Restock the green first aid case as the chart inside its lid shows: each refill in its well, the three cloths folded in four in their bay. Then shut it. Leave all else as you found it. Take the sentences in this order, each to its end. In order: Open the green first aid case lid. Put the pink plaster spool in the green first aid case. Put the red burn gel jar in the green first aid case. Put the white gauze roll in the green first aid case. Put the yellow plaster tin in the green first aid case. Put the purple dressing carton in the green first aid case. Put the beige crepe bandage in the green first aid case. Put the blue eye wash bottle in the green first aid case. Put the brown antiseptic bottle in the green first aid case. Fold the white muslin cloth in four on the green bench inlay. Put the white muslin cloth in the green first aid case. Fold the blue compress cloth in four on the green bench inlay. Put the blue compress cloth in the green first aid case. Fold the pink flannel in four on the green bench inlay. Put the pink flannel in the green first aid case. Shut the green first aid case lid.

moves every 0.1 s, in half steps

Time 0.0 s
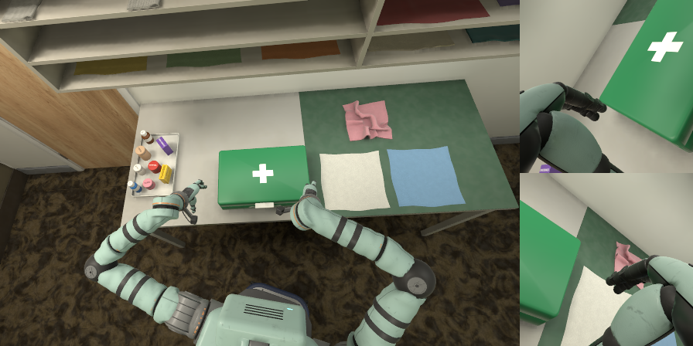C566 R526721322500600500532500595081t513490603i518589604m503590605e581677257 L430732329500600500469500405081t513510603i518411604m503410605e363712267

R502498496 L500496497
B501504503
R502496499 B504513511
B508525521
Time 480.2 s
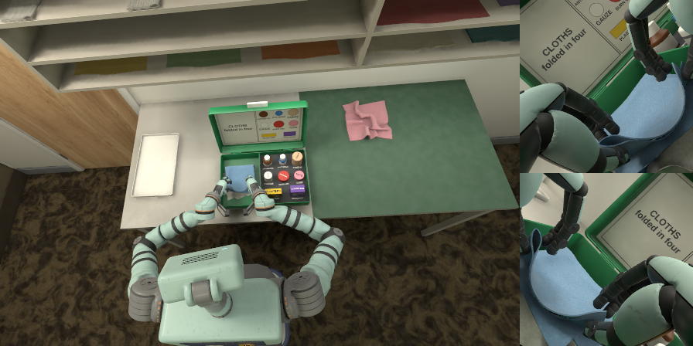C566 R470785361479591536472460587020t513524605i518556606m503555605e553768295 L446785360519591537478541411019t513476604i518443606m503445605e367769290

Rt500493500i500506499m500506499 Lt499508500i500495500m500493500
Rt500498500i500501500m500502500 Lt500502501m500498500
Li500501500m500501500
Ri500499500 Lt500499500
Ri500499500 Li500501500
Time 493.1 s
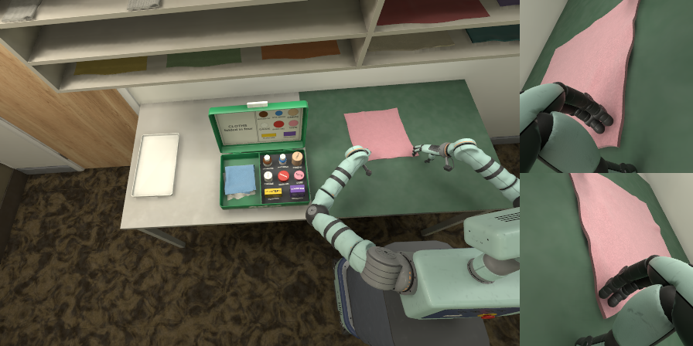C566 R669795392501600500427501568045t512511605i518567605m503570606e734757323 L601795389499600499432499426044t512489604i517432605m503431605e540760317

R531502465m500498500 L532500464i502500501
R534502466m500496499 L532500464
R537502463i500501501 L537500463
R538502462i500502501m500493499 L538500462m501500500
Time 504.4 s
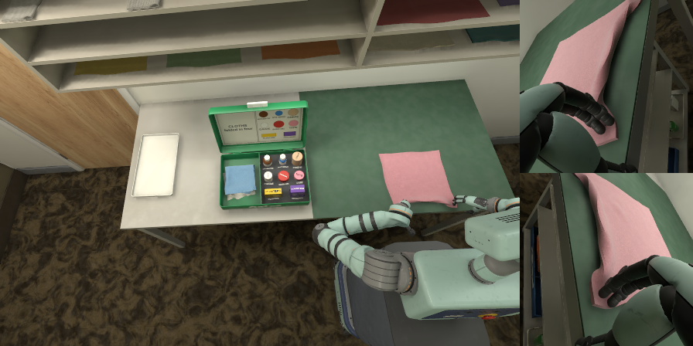C566 R697795332501600500427501568045t512511605i518568605m503568606e770738271 L630795329499600499432499426044t512489604i518433605m504432605e546778302

R500498494m500499500 L498496494
R500492494t500498500i500498500m500501500 L498490494t500502500i500497501m500501500
R500480494i500499500 L500482497t500502500
R499470498t501498500i500501500 L499472498t500502500i500498500m500498500
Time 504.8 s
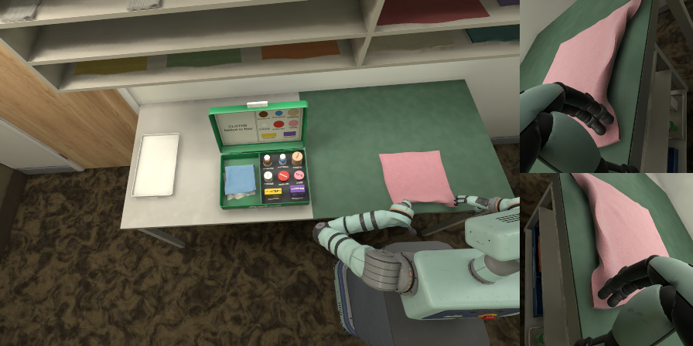C566 R697792331501600499427501568046t512509605i518567605m503569606e771736272 L630792328499600499432498427046t513491604i518430606m504433605e547778303

R498464504500496500500i500503500m500502500e502474514 L500462500500502500500m500497500
R495458512500492500500i500504500e501472523 L503456503500508500500m500497500
R489448530500484500500t500499500e498474541 L508448509502518499500t500501500e509476538
R483440551501474502500e493484559 L512442514502526499500e509468545
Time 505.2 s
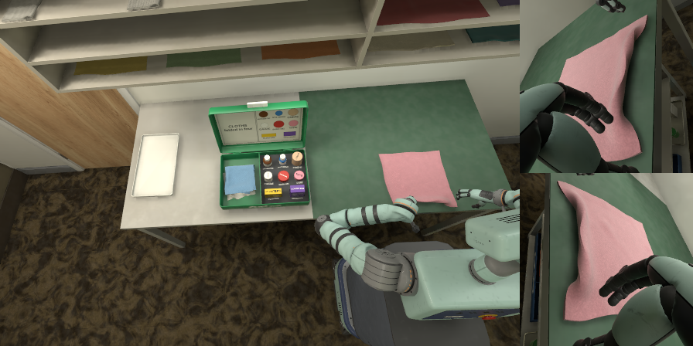C566 R696782337501600499421501561050t513508605i518570605m503570606e771730277 L631782330499600500425499434049t513492604i518430605m504430605e549774310

R478440564501468502500e485504571 L516442518502532499500m500499500e510460549
R475444569501466502500 L518444521500534497500e511462546
R472454566500468503500 L518452518500532497500e513470536
R471462562501472502500 L520462514502528499500e516476528
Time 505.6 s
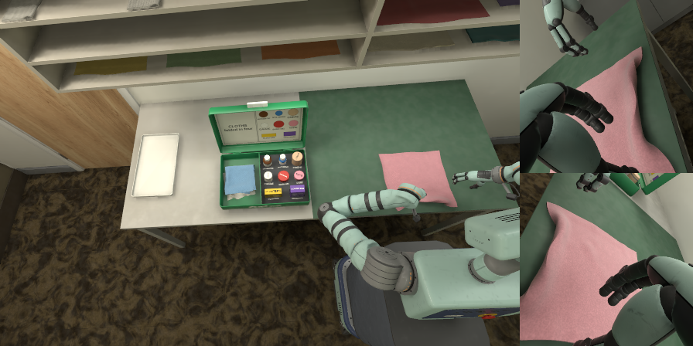C566 R690771352500600499408500539050t513508605i518571605m503570606e767732294 L636771335500600500411500454050t513492604i518430605m504430605e551765320

R467464560501476502500 L522466513500524497500e520480523
R464466560501476502500 L522468513500524497500e521484521
R461470562501476502500 L523472515500524497500e524486522
R457472563501476502500 L524474516502524499500e527486519
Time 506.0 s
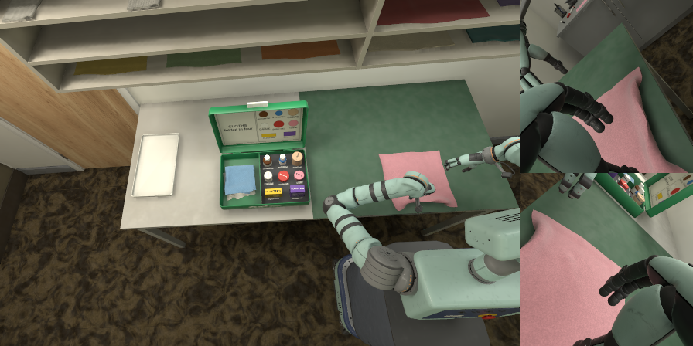C566 R682765367499600499402499521050t513508605i518571605m503570606e757736311 L641765338501600500404501472050t513492604i518430605m504430605e556761326

R454474563501478502500 L526476515502524499500
R453478564504478502500 L527478513500522497500
R448482566504478502500 L529482512500522497500
R447486564501480502500 L529486512502520499500
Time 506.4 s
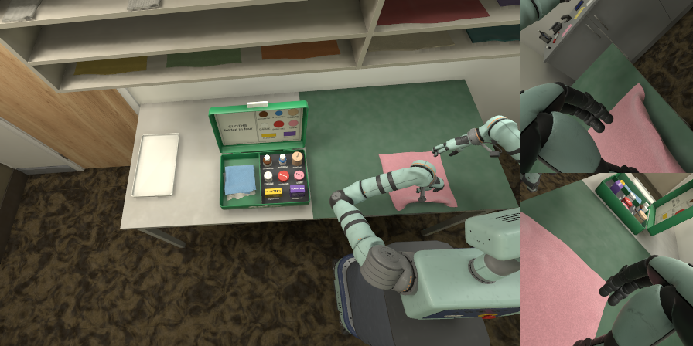C566 R672761382497600499400497503050t513508605i518571605m503570606e742736328 L648761342502600500401502489050t513492604i518430605m504430605e563757330

R456492553500486500500 L523492512502516499500
R469494537503490500500 L516494507500512497500
R483496517 L508496501
L503496497
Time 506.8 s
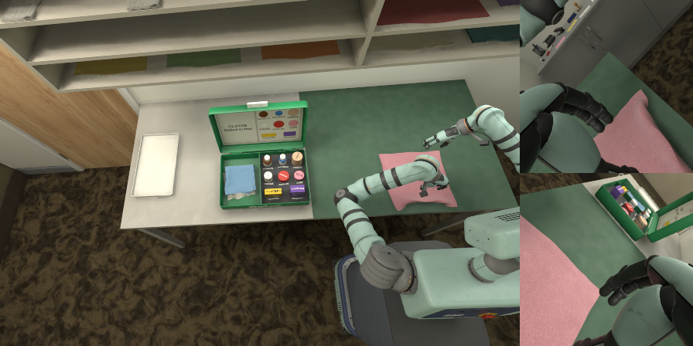C566 R666760389497600499400497496050t513508605i518571605m503570606e731735335 L651760343503600500400503496050t513492604i518430605m504430605e567756331

hold
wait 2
R499498498
hold
L496498498
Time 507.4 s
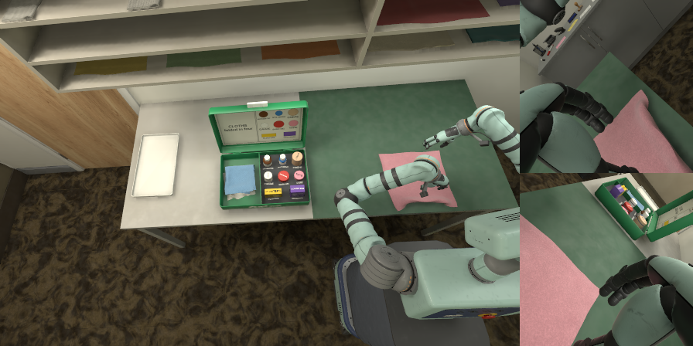C566 R666760389497600500400497496050t513508605i518571605m503570606e731735335 L651760344503600500400503496050t513492604i518430605m504430605e567756331

hold
hold
hold
R489514502 L511514498
